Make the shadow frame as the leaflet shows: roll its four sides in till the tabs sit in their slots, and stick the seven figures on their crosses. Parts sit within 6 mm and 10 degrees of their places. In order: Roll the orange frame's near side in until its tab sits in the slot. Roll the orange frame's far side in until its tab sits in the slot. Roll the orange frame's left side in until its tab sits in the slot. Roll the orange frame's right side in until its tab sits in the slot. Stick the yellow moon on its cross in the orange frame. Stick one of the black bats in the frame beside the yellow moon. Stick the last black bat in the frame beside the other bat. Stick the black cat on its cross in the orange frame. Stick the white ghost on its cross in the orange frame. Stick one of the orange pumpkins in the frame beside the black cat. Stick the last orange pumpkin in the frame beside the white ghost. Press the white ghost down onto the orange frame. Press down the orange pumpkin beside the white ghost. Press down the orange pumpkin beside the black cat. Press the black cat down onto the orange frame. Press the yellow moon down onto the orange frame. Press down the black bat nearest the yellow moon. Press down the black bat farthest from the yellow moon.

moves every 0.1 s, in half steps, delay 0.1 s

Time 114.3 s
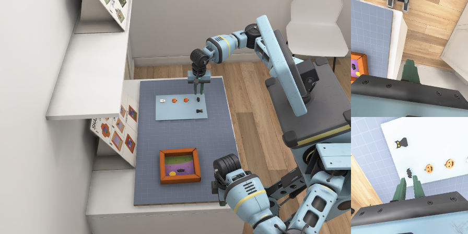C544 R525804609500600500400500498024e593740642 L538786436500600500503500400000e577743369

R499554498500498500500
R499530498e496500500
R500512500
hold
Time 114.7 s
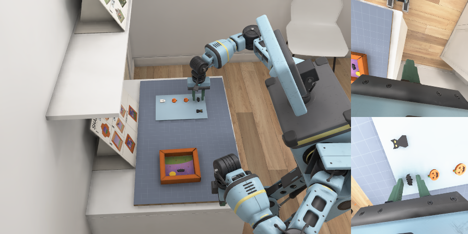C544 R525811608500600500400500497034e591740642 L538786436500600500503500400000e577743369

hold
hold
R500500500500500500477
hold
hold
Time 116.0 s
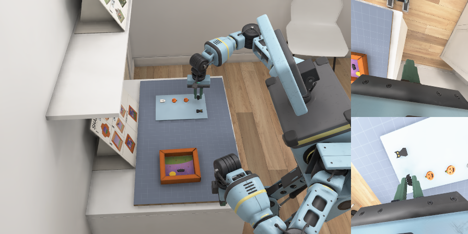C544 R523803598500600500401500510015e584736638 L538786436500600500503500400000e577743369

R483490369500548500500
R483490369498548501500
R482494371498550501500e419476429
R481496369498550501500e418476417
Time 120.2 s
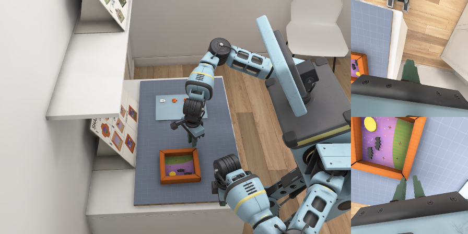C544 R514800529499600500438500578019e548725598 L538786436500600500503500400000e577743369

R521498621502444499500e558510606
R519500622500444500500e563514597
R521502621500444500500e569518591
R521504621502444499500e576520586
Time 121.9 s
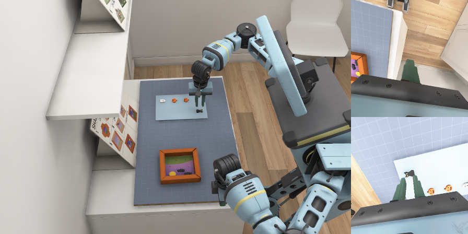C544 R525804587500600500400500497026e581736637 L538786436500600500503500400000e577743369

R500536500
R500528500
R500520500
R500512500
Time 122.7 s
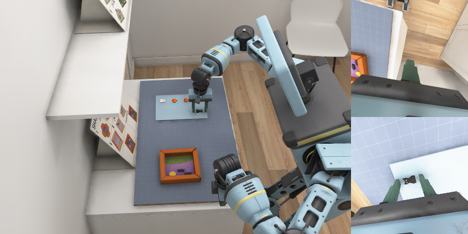C544 R525812587500600500400500498050e580738637 L538786436500600500503500400000e577743369

hold
hold
hold
R500484500
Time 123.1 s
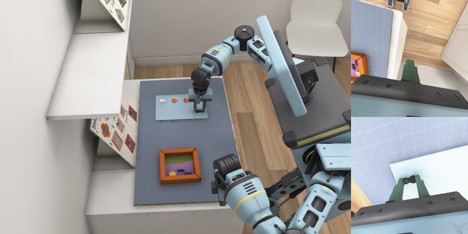C544 R525811587500600500400500498031e580738637 L538786436500600500503500400000e577743369

R500458500e506482500
R492450481500508500500
R480466450500524500500
R465482415499542498500
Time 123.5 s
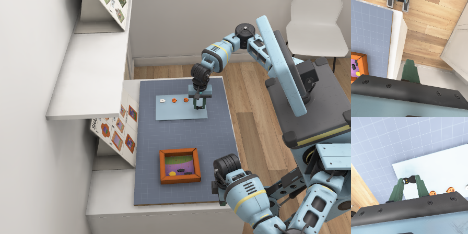C544 R523803582499600500400500506031e577734634 L538786436500600500503500400000e577743369

R453488390500556500500
R448490379500562500500e407468410
R449490374500564500500
R449492374498564501500
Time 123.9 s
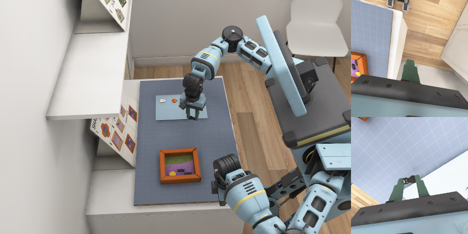C544 R512801557501600501412500548031e558728616 L538786436500600500503500400000e577743370

R449496374499564503500
R448498377499564503500e439490382
R448500377498564501500
R448502377498564501500
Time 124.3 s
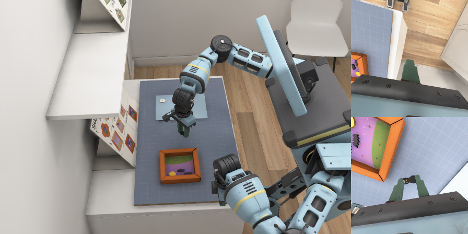C544 R501800531500600500444500583031e544727591 L538786436500600500503500400000e577743370

R448506377500564500500
R451508386501560502500
R458508403499552503500
R470506432499536503500
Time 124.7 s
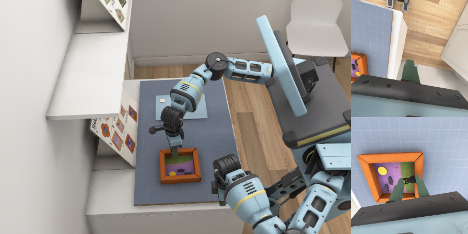C544 R490802506500600500484500599031e538732564 L538786435500600500503500400000e577743370

R483504464500520500500
R492502486500510500500
hold
hold
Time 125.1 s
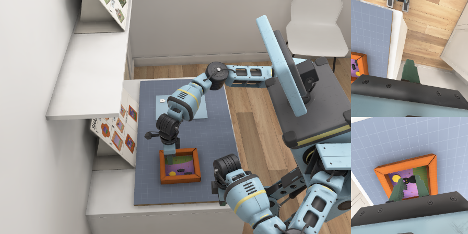C544 R488802501500600500494500600031e538734557 L538786436500600500503500400000e577743370

R498500501
hold
hold
R499532503
R499562503
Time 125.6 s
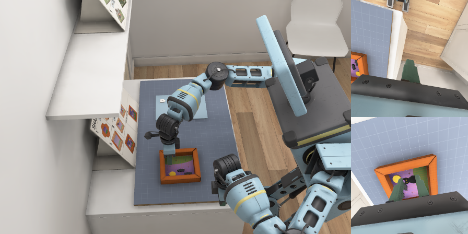C544 R488803501500600500494500600031e538735557 L538786436500600500503500400000e577743369

R500560500
R499534498
R500514500
hold
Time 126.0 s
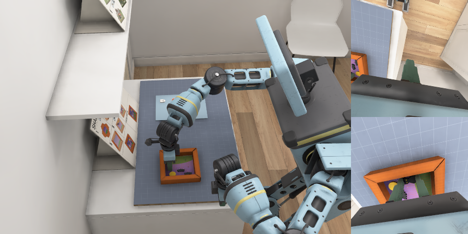C544 R488813501500600500494500600031e538739556 L538786436500600500503500400000e577743369

hold
hold
R501506502500500500510
R501506502500500500503
R500486500
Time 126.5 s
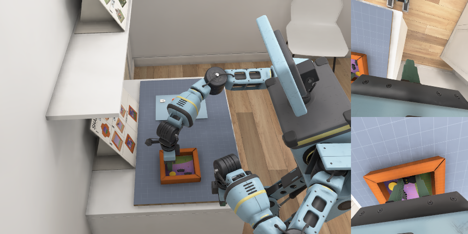C544 R488813501500600500494500600034e538740557 L538786436500600500503500400000e577743369

R500448500
R497436519501492502500
R494458554500476500500
R488482591500462500500e502482579
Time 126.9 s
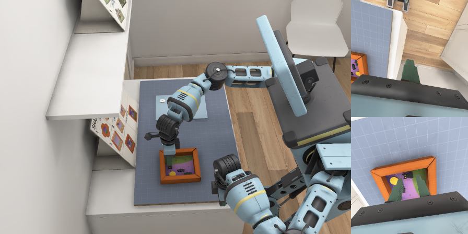C544 R487803506500600500486500599034e538734562 L538786435500600500503500400000e577743369

R481488618500452500500e506486595
R482488630500448500500e513486601
R483490634500446500500
R483492632502444499500
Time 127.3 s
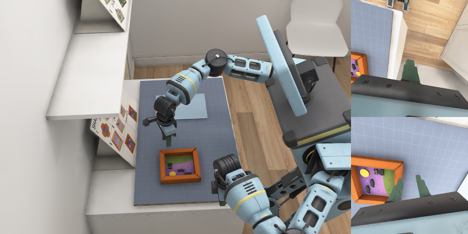C544 R484801533499600500451500587034e541731583 L538787436500600500503500400000e577743369

R481490633502442499500
R483496632502444499500
R483498634500444500500
R483500634500444500500
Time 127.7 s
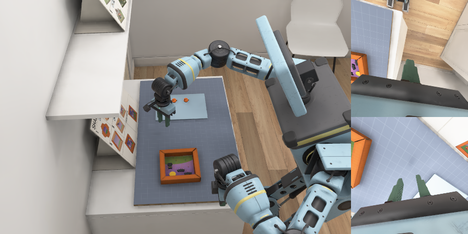C544 R481800562500600500420500559034e546733600 L538786436500600500503500400000e577743369

R481502633500444500500
R481504633502442499500e520510537
R483506632502442499500
R484504621500448500500
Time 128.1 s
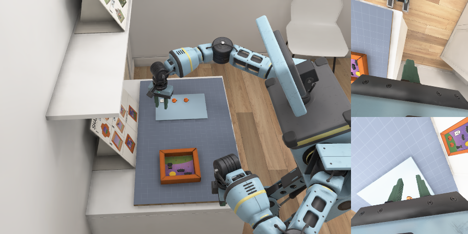C544 R477800591500600500402500521034e551736609 L538786436500600500503500400000e577743369

R486506603500456500500
R489504574503468501500
R493504542503480501500
R497502519
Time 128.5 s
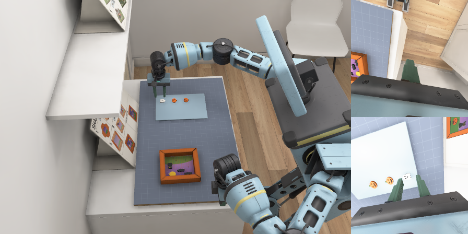C544 R475801607500600500400500497034e552739611 L538786436500600500503500400000e577743369

R500500506500498500500
R500500500
hold
hold
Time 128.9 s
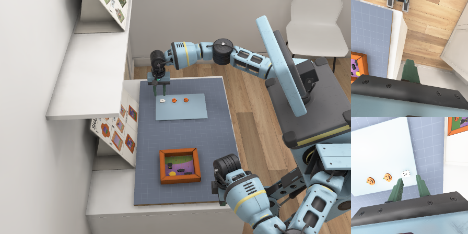C544 R475801608500600500400500496034e552740611 L538786436500600500503500400000e577743369

R500500500
R502502499500500500512
R512516497
R520532496
R516538498
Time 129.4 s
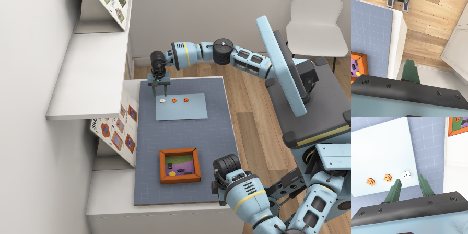C544 R477804608500600500400500496046e553740613 L538786436500600500503500400000e577743369

R506536500
R502528499
R500520500
R500512500
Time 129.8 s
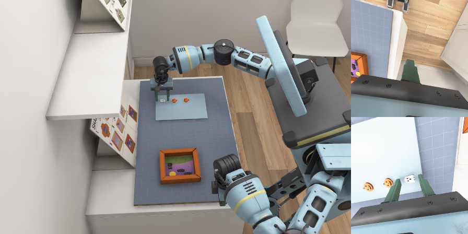C544 R478811607500600500400500496046e554743614 L538786436500600500503500400000e577743369

hold
hold
hold
R499498498500502500477
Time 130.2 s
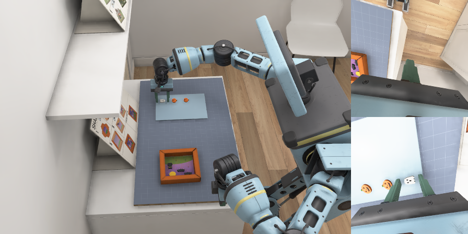C544 R478812607500600500400500496046e554743614 L538786436500600500503500400000e577743369

hold
R500500500
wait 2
R500500500500500500496
R500484500
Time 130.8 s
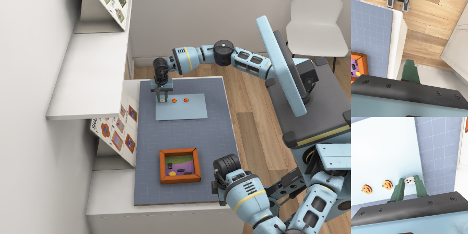C544 R478811607500600500400500497027e554743614 L538786436500600500503500400000e577743369

R500456500
R505448481500508500500
R517468448500522500500e507472506
R527486411500536500500e505472502
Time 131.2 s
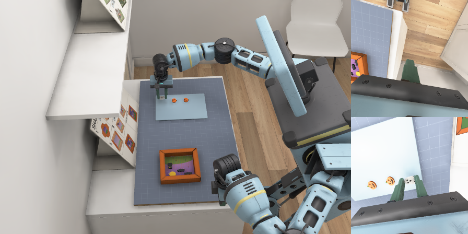C544 R479804604500600500400500502027e555739615 L538786436500600500503500400000e577743369

R533490385499548498500
R538490370499554498500
R541490367500556500500
R538490366498556501500
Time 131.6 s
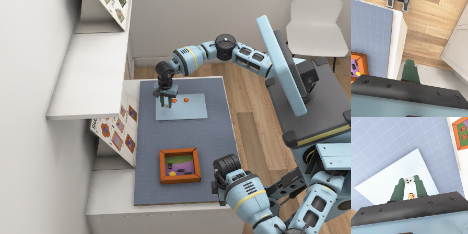C544 R486802579500600501407500536027e553734612 L538786436500600500503500400000e577743369

R539494368497556499500e475476454
R539498368499556498500
R539498368500556500500
R540502365500556500500
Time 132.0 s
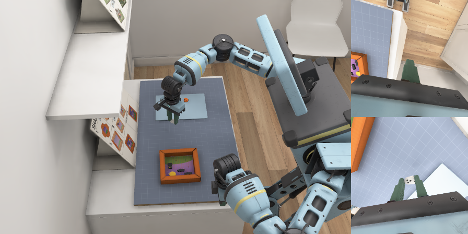C544 R494800551500600500429500570027e547730600 L538786436500600500503500400000e577743370

R539502368498556501500
R539504368498556501500e473486412
R539506368498558501500e475488402
R536506377500554500500e480494404
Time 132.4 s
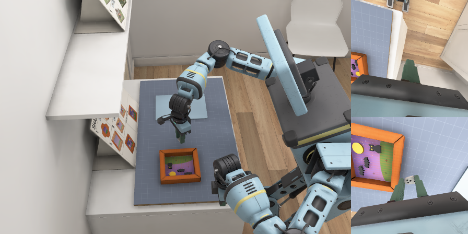C544 R502801522500600500463500593027e541727582 L538786436500600500503500400000e577742370

R531510397499544498500e486502417
R522506426498532501500e496498441
R511502459498518501500e499496466
R504500483500508500500
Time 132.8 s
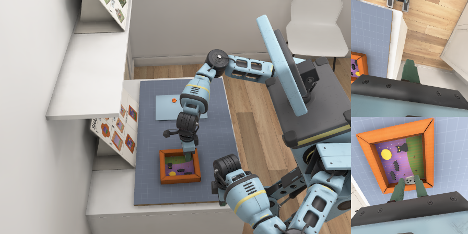C544 R508802502500600500492500600027e539727568 L538786436500600500503500400000e577743369

R500500494
R499500498
hold
hold
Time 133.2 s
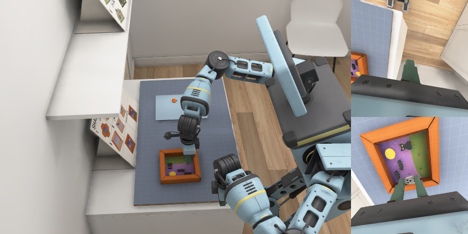C544 R508802500500600500494500600027e539727567 L538786436500600500503500400000e577743369

R500534500498502501500
R499564498
R499558498
R499532498
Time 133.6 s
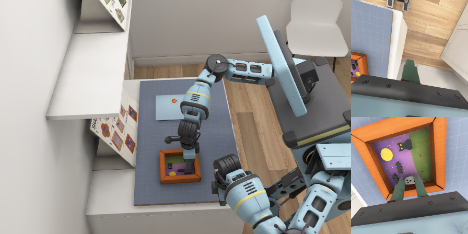C544 R508812500500600500495500600027e538732566 L538786436500600500503500400000e577743369

hold
hold
hold
R503508501501500497510
